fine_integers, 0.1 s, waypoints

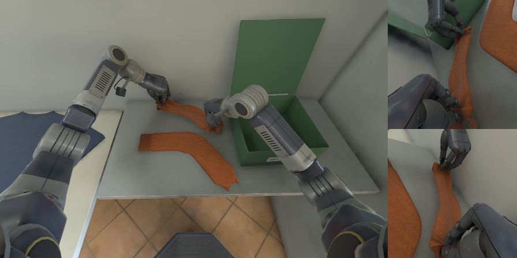R 530 -63 50, 5 3 -100, 85 53 6, 0, tips 16 28 123, 20 43 123, 6 43 123, -13 47 122, -28 49 109. L 644 135 57, 21 -5 -98, 3 100 -4, 0, tips 15 -40 125, 22 -53 126, 2 -49 126, -12 -47 122, -28 -49 110. Base. Head 0 52. Camera 110 0 544, 62 0 -79, 0 -100 0
53033,-6326,4982,15084,27190,831,0,1571,2843,12324,2036,4303,12300,637,4296,12345,-1263,4727,12180,-2759,4868,10917,64449,13510,5709,373,29328,-680,0,1492,-3986,12499,2237,-5255,12627,177,-4873,12568,-1243,-4707,12191,-2783,-4873,10957,0,0,0,13,9001

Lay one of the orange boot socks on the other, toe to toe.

52807,-6348,5496,15092,27214,737,0,1849,5701,11174,1873,2960,11597,512,3788,12027,-1263,4722,12181,-2749,4865,10917,64464,13561,5631,198,29303,-555,0,1970,-7529,10669,1921,-3046,11600,464,-3878,12040,-1244,-4713,12196,-2758,-4947,10954,-38,-30,-1,-70,8964
